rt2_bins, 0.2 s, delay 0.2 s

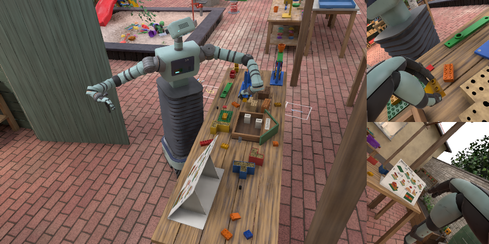R 298 -599 1003, 57 23 -79, 73 29 61, 81, tips 13 -10 103, 18 89 104, 3 90 105. L 416 362 861, -21 24 -95, 75 66 0, 26, tips 13 -19 104, 20 -58 105, 5 -58 105. Base. Camera 1854 -663 1946, -76 27 -59, 39 92 -7

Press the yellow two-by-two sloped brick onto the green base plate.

0 128 128 128 128 128 128 0 128 128 128 128 128 128 128 128 128 137 91 124 128 129 132 219 128 128 128 128 128 128 128 128 128 128 128 128
